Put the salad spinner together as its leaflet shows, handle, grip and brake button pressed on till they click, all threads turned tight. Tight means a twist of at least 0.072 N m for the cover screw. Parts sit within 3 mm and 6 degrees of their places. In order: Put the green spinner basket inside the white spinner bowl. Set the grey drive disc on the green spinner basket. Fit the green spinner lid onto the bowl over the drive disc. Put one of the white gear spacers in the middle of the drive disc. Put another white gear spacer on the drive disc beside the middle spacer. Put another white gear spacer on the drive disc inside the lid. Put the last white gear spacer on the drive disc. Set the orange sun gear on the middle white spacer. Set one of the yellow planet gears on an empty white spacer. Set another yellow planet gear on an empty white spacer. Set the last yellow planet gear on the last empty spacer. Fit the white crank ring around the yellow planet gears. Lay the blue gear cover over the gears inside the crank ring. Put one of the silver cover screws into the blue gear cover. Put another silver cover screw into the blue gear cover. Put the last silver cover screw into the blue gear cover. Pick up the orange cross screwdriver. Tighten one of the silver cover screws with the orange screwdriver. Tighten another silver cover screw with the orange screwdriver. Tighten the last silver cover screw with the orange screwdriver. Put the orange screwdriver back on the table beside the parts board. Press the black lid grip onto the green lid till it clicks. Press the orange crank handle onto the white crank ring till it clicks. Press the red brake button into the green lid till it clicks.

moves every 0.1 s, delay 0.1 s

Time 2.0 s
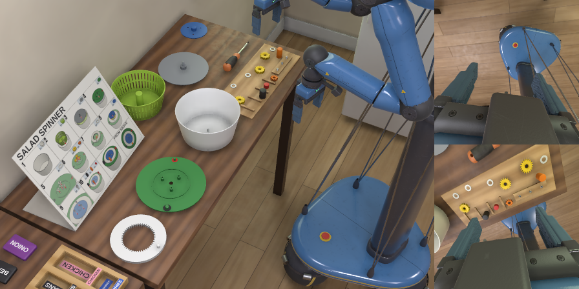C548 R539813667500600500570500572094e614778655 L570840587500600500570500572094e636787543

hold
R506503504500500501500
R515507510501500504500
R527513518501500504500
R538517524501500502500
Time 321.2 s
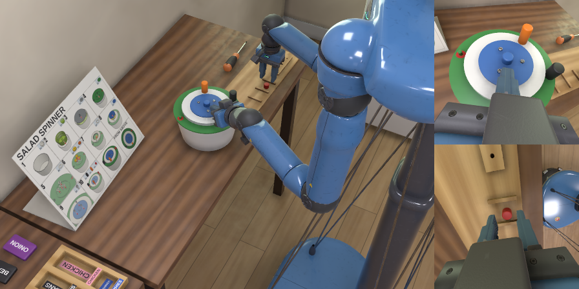C548 R542856648500600500587500451035e596795589 L493832582454551573584500554000e563800473

R499507501
R499519501
R498523500
R498517500
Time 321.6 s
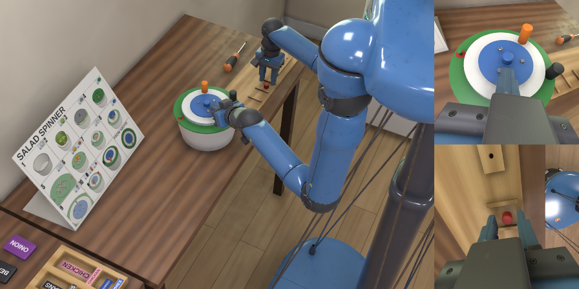C548 R542862648500600500587500451035e595794589 L493832582454551573584500554000e563800473

R499509501
hold
hold
R499500500500500500466
hold
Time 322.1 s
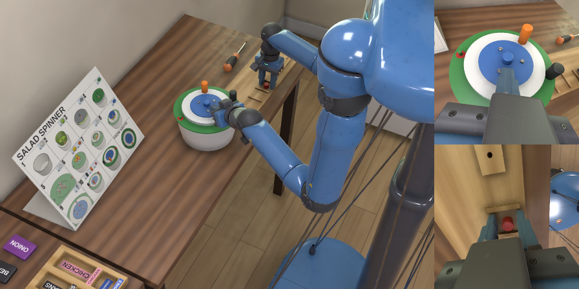C548 R542864648500600500587500451035e595794589 L493832582454551573584500554000e563800473

hold
hold
hold
hold
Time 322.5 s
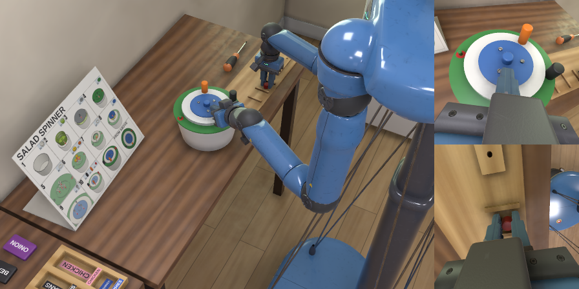C548 R542864648500600500587500451019e595794589 L493832582454551573584500554000e563800473

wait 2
R500493500
R499484500500499499500
R494472496500495499500
R487462490500490500500
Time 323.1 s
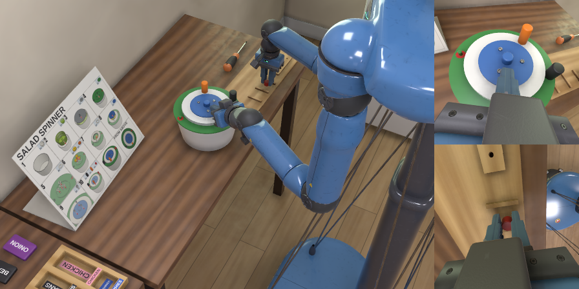C548 R541857647500600500589500454019e595794588 L493832582454551573584500554000e563800473

R477458480499481500500
R468459472499473500500
R461463468500468500500
R458468465500465499500
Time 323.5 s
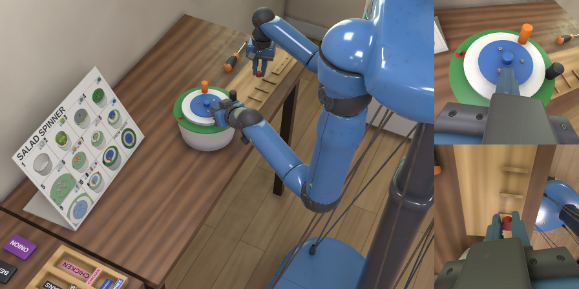C548 R529839636499600501599501489019e590794586 L493832582454551573584500554000e563800473

R457472463499463499500
R456474463499463500500
R456476463499462500500
R455478462500461500500
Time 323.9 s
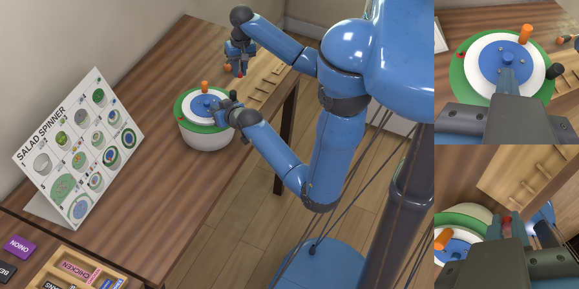C548 R513829621500600500592500538019e582791585 L493832582454551573584500554000e563800473

R454480461500461501500
R454482461499461500500
R454486460499461500500
R453490460500460500500
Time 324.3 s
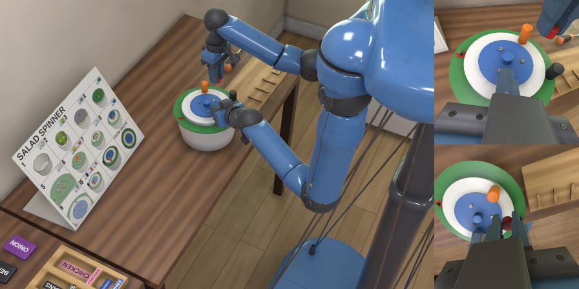C548 R490819601500600500548500588019e564782581 L493832582454551573584500554000e563800473

R453495460500459500500
R453501461499460500500
R458513465499465501500
R465524471500470501500
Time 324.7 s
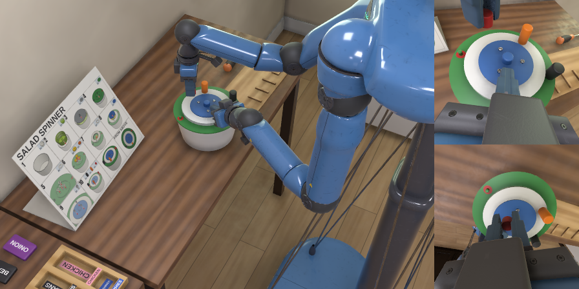C548 R471820584501600500491500600019e549771574 L493832582454551573584500554000e563800473

R478529482500481501500
R490527493500492501500
R497517500
hold
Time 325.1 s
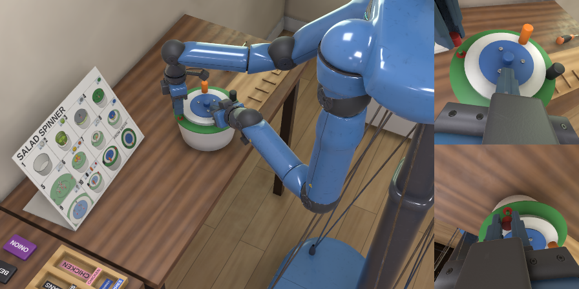C548 R465830578500600500473500596019e544765572 L493832582454551573584500554000e563800473

R500501502
R500501501500500500500
R499502500
R499508500
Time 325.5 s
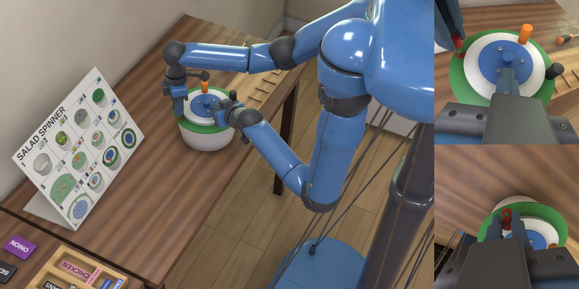C548 R465831578500600500473500596019e545766572 L493832582454551573584500554000e563800473

R499515501
R499516501
R499514501
R500512501
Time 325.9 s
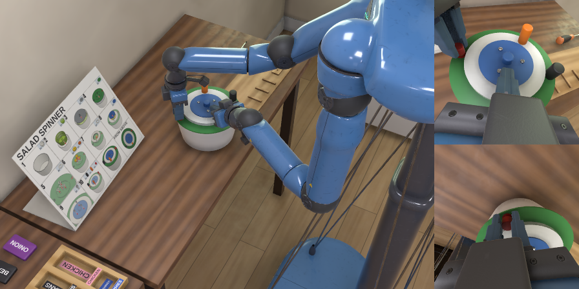C548 R465837578500600500473500596019e543764572 L493832582454551573584500554000e563800473

R500511501
R500512501
R500516501
R500519501
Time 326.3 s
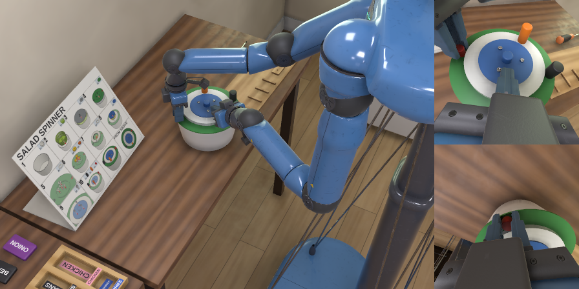C548 R465838578499600501473499596019e542763572 L494832582454551572584500554000e563799473

R501520501499500499500
R501518501
hold
hold
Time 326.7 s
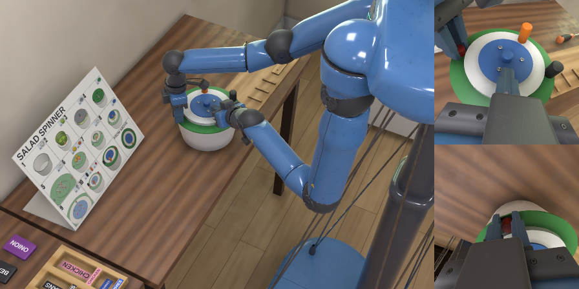C548 R465839578500600500473500596019e541760573 L494832582454551572584501554000e563799473

R501514501
R501510501
R501505501
R501501501
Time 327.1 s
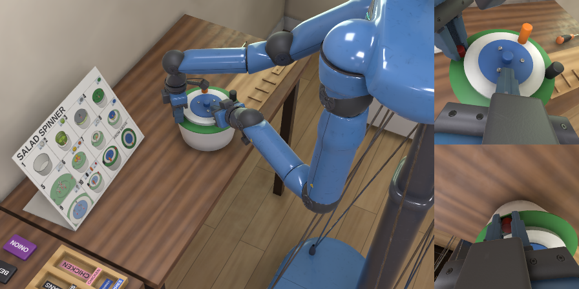C548 R465839578500600500473500596019e542763572 L493832582454551572584500554000e563800473

R500499501
R500498501
hold
R500497501
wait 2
R500497501500500500510
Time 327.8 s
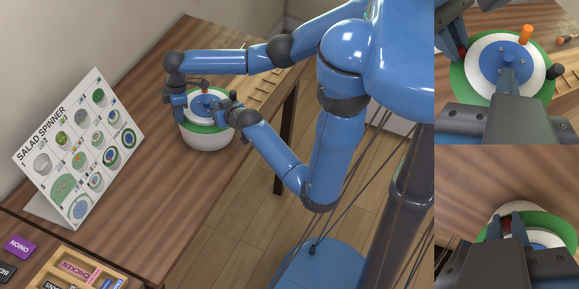C548 R465839578500600500473500596019e543764572 L493832582454551573584500554000e563800473

R500497501500500500506
hold
hold
R500498500
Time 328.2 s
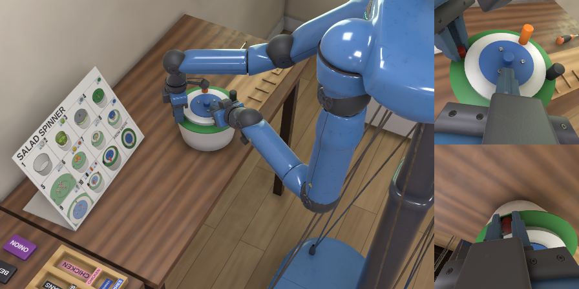C548 R465838579499600500473500596025e543764572 L493832582454551573584500554000e563800473

hold
R500497500 L500502499
R500488500 L500491499
R505482502500500500540 L499483496496500498540
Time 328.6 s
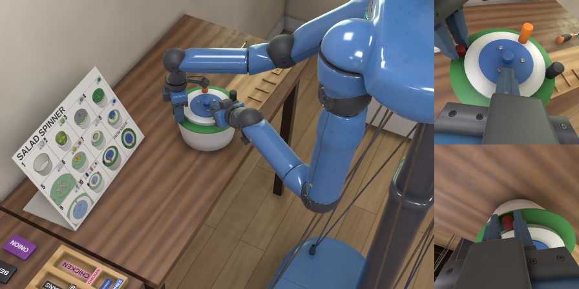C548 R465836578500600500473500596025e544764572 L493832582454552572584500554000e563800473

R516480506501500500540 L498484487492500496540
R531484510501500501540 L497491476487500492540
R543489514501500502540 L495496466483499489540
R550493517501500502540 L494499458478499488540
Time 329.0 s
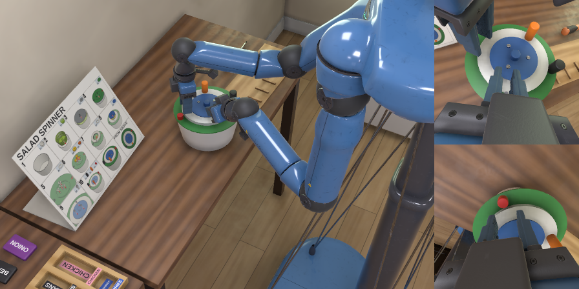C548 R477828583498600501473498596049e557778573 L492826572461569561584500554032e562800474

R555496520501500502531 L493500449473500485540
R560497521502500502500 L491500443470500483534
R561498522502500502500 L491499444471499484500
R561498522502500502500 L493499451475499486500
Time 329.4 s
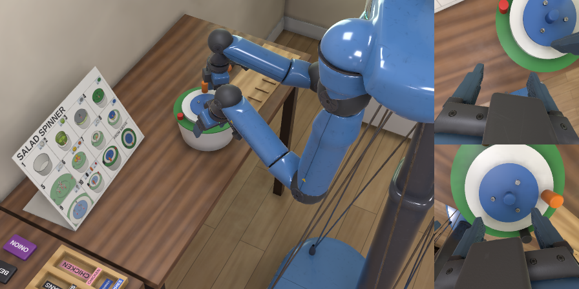C548 R502826592493600503473495596080e580792574 L489826549480594527584502554080e554799481

R562497522502500503500 L496500462480499489500
R562497521502500503500 L498501474486500492500
R561499520502500502500 L499501487493500496500
R557501519502500501500
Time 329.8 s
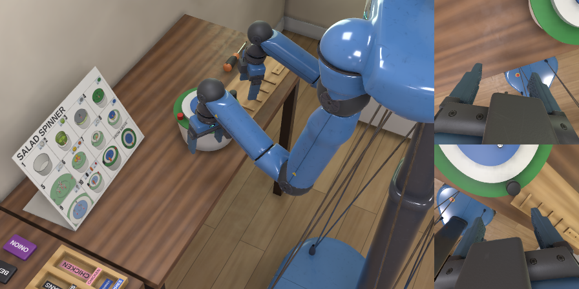C548 R528825602488599506473491596080e603799571 L488826537493599507585502553080e548797485

R544503515
R529505510501500500500
R514505506
hold
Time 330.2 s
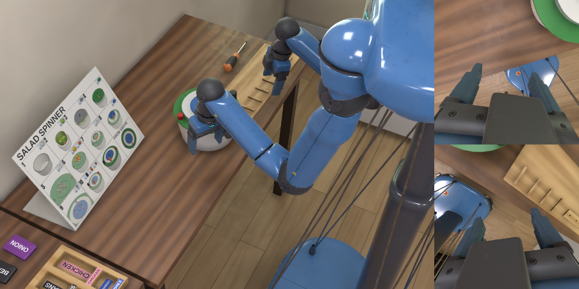C548 R542826607487599507474490596080e614800567 L488826537493600507584503553080e548797485

R500500500
hold
hold
hold
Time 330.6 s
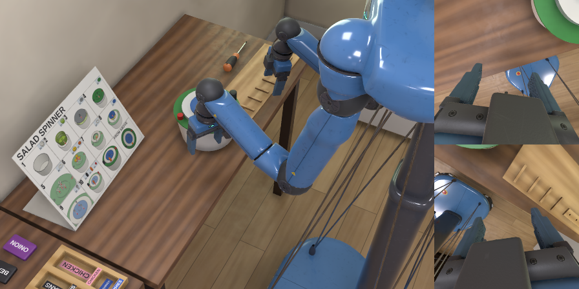C548 R542826607488599507474490596080e614800567 L487826537493600507584503553080e548797485

hold
hold
hold
hold
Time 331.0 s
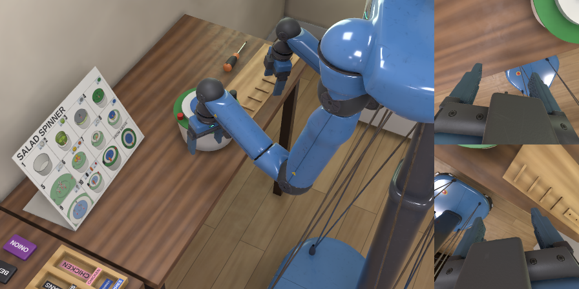C548 R542826607488599507474490596080e614800567 L488826537493600507584503553080e548797485

hold
hold
hold
hold
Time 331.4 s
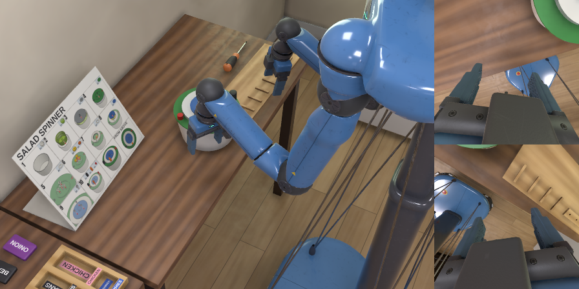C548 R542826607488599507474490596080e614800567 L488826537493600507584503553080e548797485

R500500500
done
